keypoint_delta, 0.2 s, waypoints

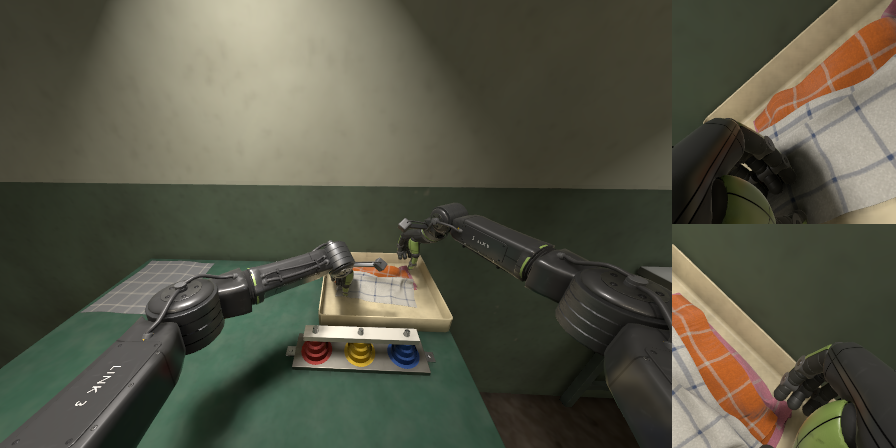R 222 415 587, -7 100 -1, -19 -1 98, 40, tips 15 19 125, 21 74 126, 4 74 125, -12 75 122, -28 77 109. L 31 486 543, 1 100 6, -10 6 -99, 23, tips 15 -28 124, 21 -66 125, 4 -65 125, -13 -66 122, -28 -68 109. Base. Camera 1306, 0 44 90, 100 0 0

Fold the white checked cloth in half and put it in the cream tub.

R500500500501500495500500504t500499500i500500500m500501500r500500500l500500500 L501501504498501486501500510t500509500i500494500m500495500r500495500l500495500 B500500500
